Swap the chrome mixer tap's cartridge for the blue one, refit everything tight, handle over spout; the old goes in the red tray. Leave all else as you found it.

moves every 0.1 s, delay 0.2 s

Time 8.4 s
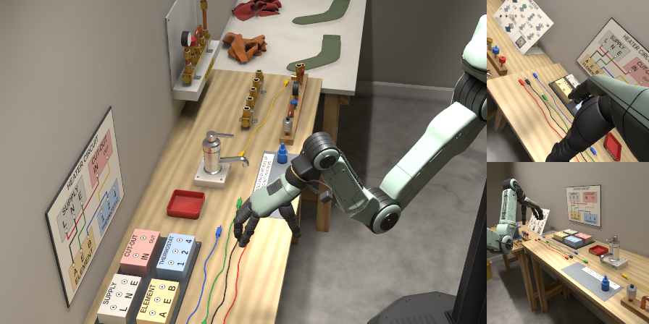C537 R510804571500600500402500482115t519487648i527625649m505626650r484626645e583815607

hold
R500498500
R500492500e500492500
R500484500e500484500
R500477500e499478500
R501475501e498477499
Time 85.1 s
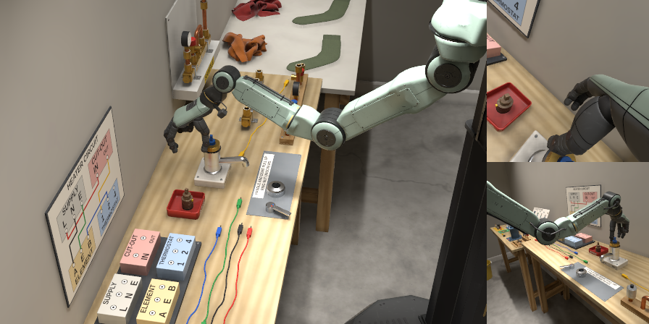C537 R451830704500600500400500500068t527515649i531602650m508602650r487548579e556793675

R522502517500497500500t490492499
R526502506500497500500t494488500
R527501494500497500500t498486500
R525501485500498500500t502486500
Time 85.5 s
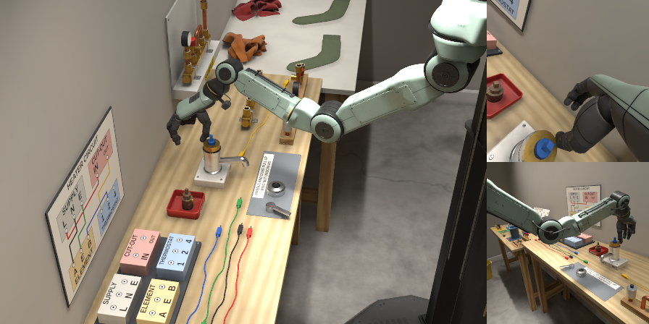C537 R456830713500600500400500497063t515520648i531602650m508602650r487548579e561795678

R521501479500498500500t506489500
R517501485t507495501
R514501495t505500501
R509501501t503505501
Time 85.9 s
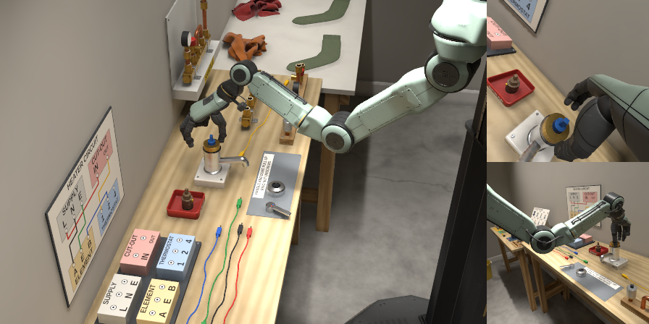C537 R466830706499600500400499493077t516505648i531602650m508602650r487548579e568803674

Rt501506500
hold
Rt500502500
Rt500501500i500497500m500498500
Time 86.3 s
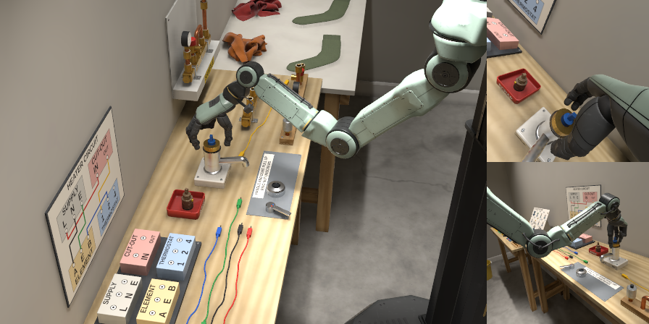C537 R469831706499600500400499493073t519509649i531602650m508602650r487548579e569804674

Rt500505500i500494500m500495500
hold
Rt500505500i500495500m500495500
Rt500504500i500495500m500495500
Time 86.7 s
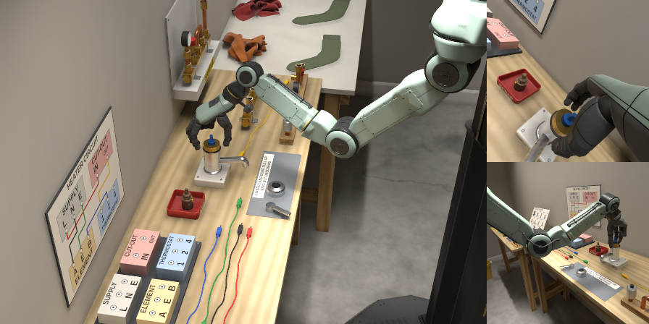C537 R469831706499600500400499493066t520513649i531598650m508599650r487548579e569804674

Rt500504500i500495500m500495500
Rt500504500i500495500m500495500
Rt500504500i500496500m500495500
Rt500504500i500496500m500495500
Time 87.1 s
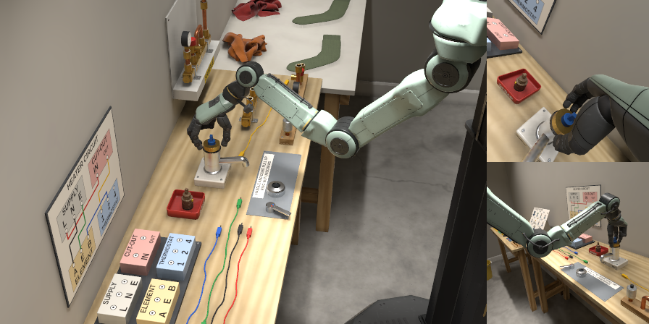C537 R469831706499600500400499493055t520518649i531592650m508592650r487548579e569804674

Rt500504500i500496500m500495500
Rt500499500i500496500m500495500
Rt500507499i499498500m500497499
Rt502523496i499491498m500491497r500501498
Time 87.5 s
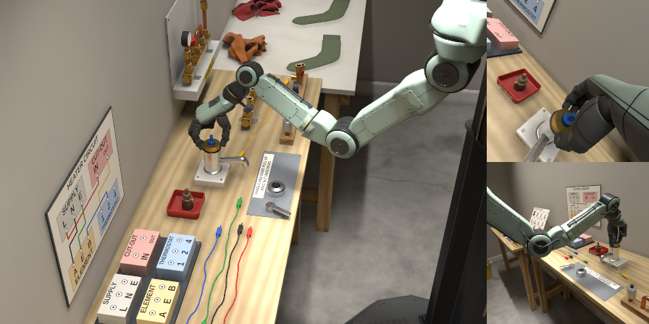C537 R469831706499600500400499493047t520521649i531587650m508587650r487548579e569804674

Rt503538490i498484496m499484494r500500496
R500499500500501500500t504541487i498481495m499482493
R500499500500506500500t504542487i498479495m499479493r500500497
R500499500500511500500r500500497
R500499500500513500500t506541487r500500497
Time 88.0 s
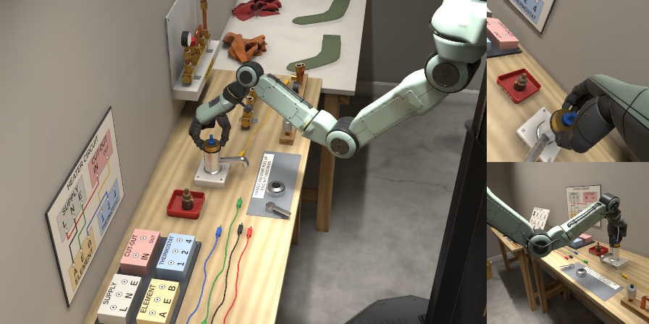C537 R469831706499600500400499497043t518524648i531586650m508586649r487548575e569804673

R500499500500514500500r500500497
R500499500500514500500t508542486r500501497
R500499500500514500500
R500499501501514500500t511541486r500501497
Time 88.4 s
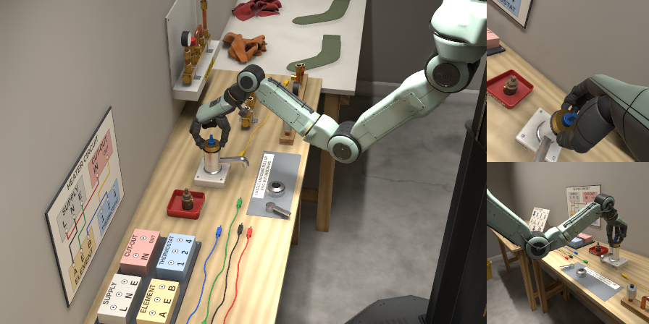C537 R469831706499600500401499517042t515524648i533584650m507586650r487549571e571806670

R500499500501514500500
R500499500500514500500
R500499501500514500500t513541486i495480494r499502499
R500499500500511499500
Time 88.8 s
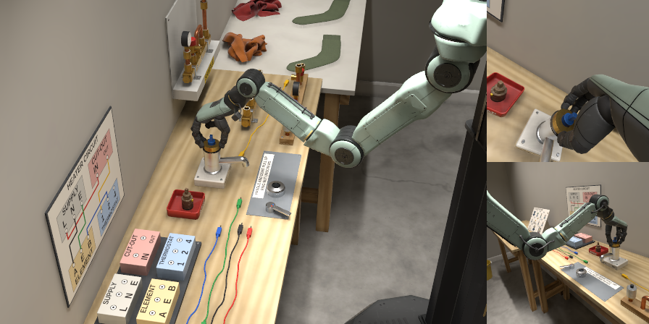C537 R469831706499600500407499537041t514525648i533584650m508586650r487550568e571808667

R500499500500507499500
R500499500500505500500t514541486m500478492
R500500500500499500500
Rt516541486
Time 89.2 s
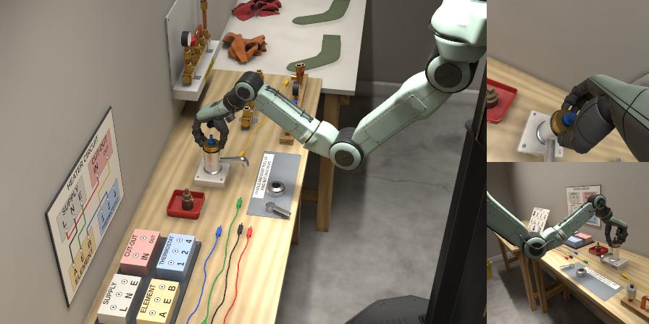C537 R469831706500600500411500546042t514525648i532585650m508586650r486552568e571808666

hold
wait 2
Rt510530492i497485496m499485495
R500500499500501500500t503509499i499496499m500495499
R500500499500500500500t499500500i500501500m501500500
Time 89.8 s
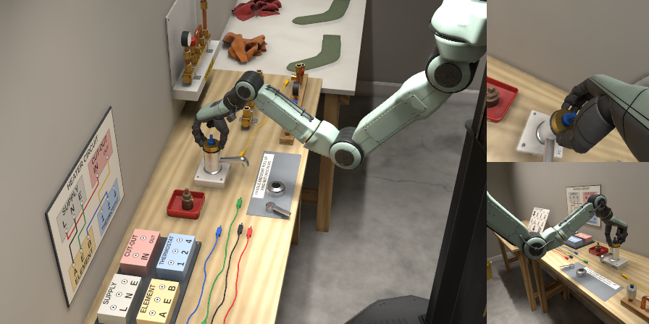C537 R469831706499600500410500543042t517524648i532585650m508586650r486552568e571808666

Rt500499500m500501500
R501500500500500500500i500501500
Rt501500500i500501500m500500499
R500500500500499500500t501497500i500503500m500503500
R500499500t502494500i499507500m500507500r500498504
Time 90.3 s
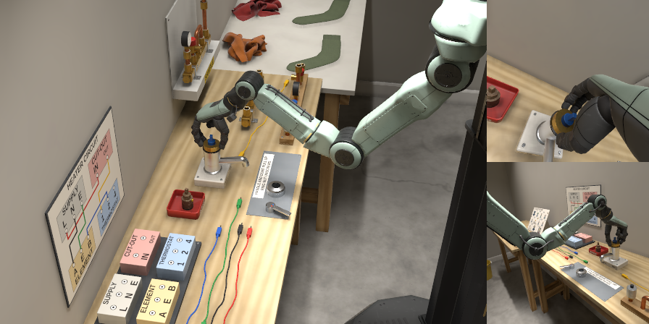C537 R469831706499600500409499543047t516522648i532587650m508588650r486552568e571808666

R500493500t502492500i499510500m500511500r501497507
R500484500t502492500i499511500m500510500r501497508
R500471500t502494500i499508500m500507500r500499507
R503463499500500499500i500504500m500503500r500500505
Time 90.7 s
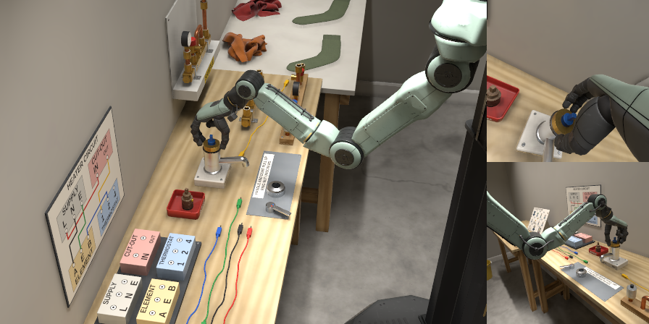C537 R469829706499600500409499542062t518515649i531596650m508597650r486549573e570807667

R515470493500499499500i500501500m500501500
R529484487500497499500
R540500483500496499500
R544512482499495500500
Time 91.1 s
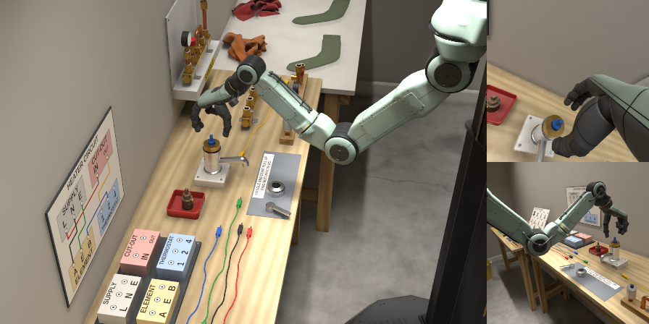C537 R473816704500600500409500541071t519511649i531601650m508602650r487548579e570807667

R545518481499495500500
R545519481500495499500
R546519481500495498500
R545519481499495499500
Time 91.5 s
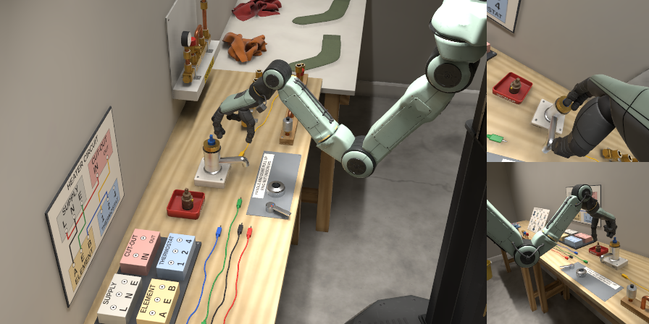C537 R492820696499600500406499534072t520511649i531601650m508602650r487549579e587818660

R543523482499494499500
R539530484499494499500
R530538488500495499500
R520542492500496499500
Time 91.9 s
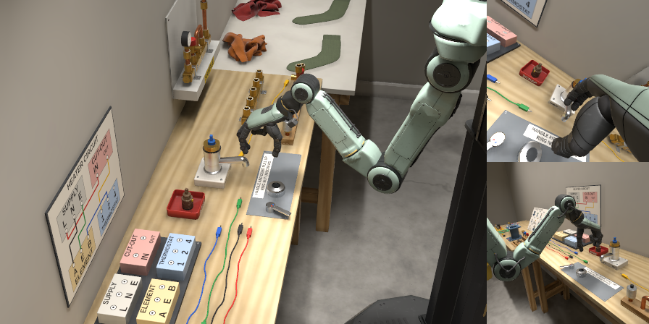C537 R512829688499600500404499526072t520511649i531601650m508602650r487549579e606825652

R510537495500497499500
R504528498500498500500
R501515500
hold
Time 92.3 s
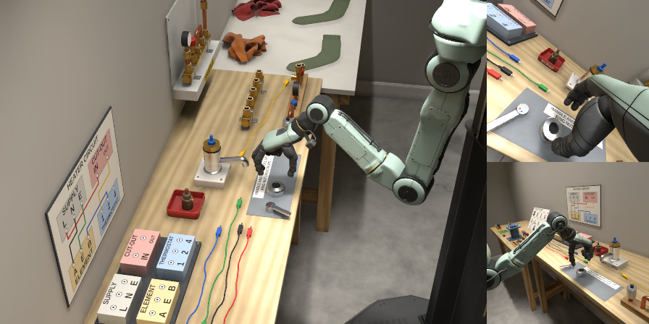C537 R519846685500600500402500521072t520511649i531601650m508602650r487549579e618827646

hold
hold
hold
R500514499
R500528499
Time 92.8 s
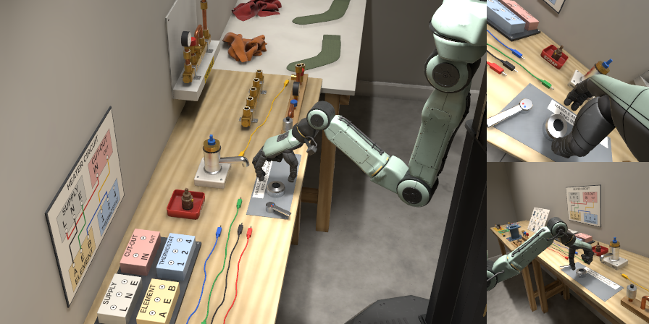C537 R520848685500600500402500520072t520511649i531601650m508602650r487549579e619827646

R500527499
R500518499
R500510500500500500500
hold
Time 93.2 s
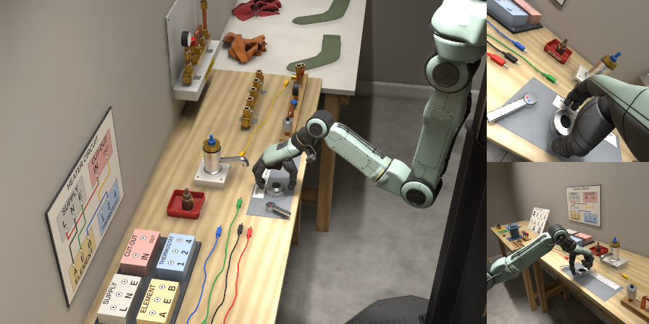C537 R519858685500600500402500520072t520511649i531601650m508602650r487549579e622827644

hold
hold
Rt500504500i500496500m500496500
Rt500506500i500495500m500495500
Ri500495500m500495500
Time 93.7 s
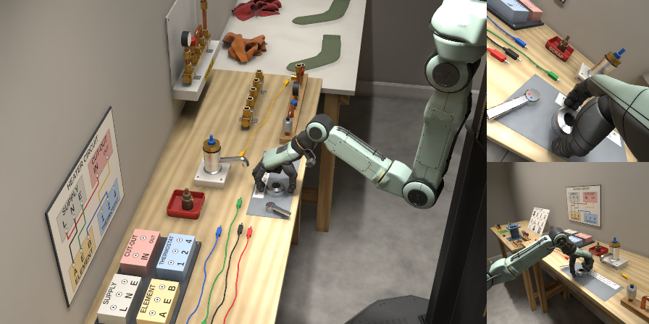C537 R519859685500600500402500520070t520511649i531600650m508601650r487549579e622827644

Rt500505500i500495500m500495500
Rt500504500i500495500m500495500
Rt500504500i500495500m500495500
Rt500504500i500495500m500495500
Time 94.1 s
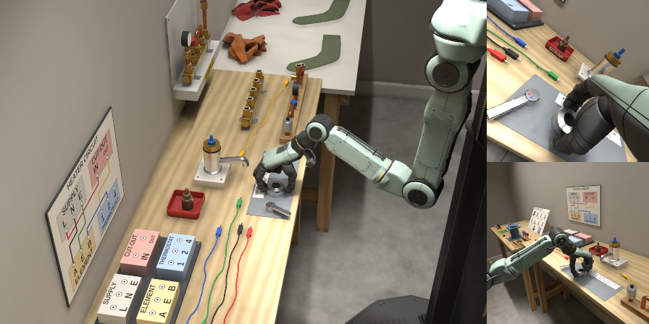C537 R519859685500600500402500520058t520517649i531595650m508595650r487549579e622827644

Rt500504500i500495500m500499500
Rt500499500i500495500
Rt500507499i499497499m500496498
Rt502524496i499490498m500487497r500500497
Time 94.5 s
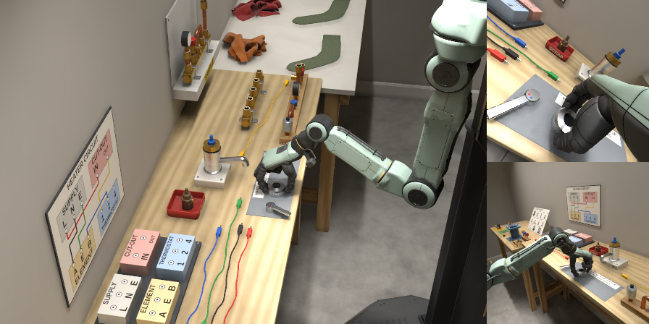C537 R519859685500600500402500520053t520519649i531589650m508592650r487549579e622827644

Rt503539490i498483496m499482495
R500495500t504542488i498481496m499480494r500500496
R500485500t504542487i498479495m499479493r500500497
R499472500m500478493r500500497
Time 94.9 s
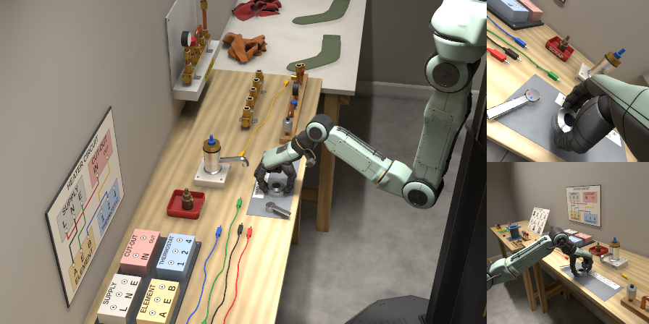C537 R519859685500600500402500520048t520522648i531589650m508590650r487549576e622827644

R498460501r500500497
R493453503i497478495r500501497
R485451506
R476455510t503541487r500501497
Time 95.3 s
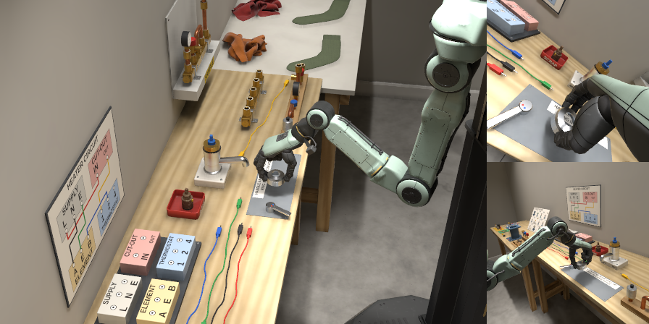C537 R519845685499600500402499521048t520522648i532588650m508590650r487549573e618827646

R467462514
R461470516r500501497
R456477518
R454481519
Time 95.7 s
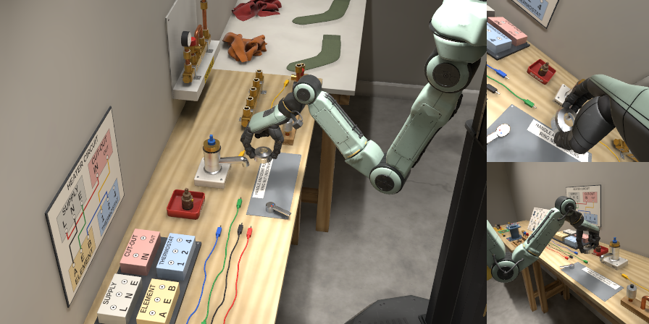C537 R504825691500600500402500520048t520522649i531588650m508590650r487550569e595821658

R454482519r500501499
R454482519
R455482519
R459492517
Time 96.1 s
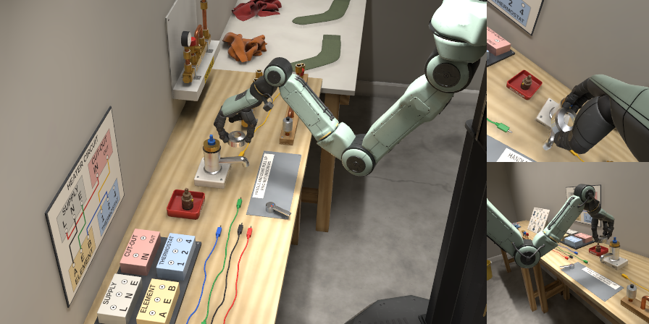C537 R484817699501600500402501520048t520522649i531588650m508590650r487551567e576811667

R467510513
R479523508
R492527503
R499521500
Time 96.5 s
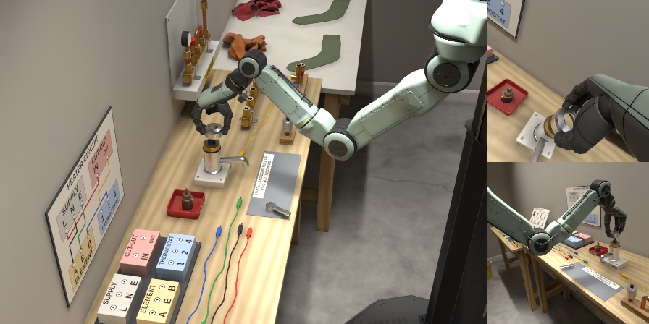C537 R469819705501600500402501520048t520522649i531588650m508590650r487551567e567803671

R501511500
R501503500
hold
hold
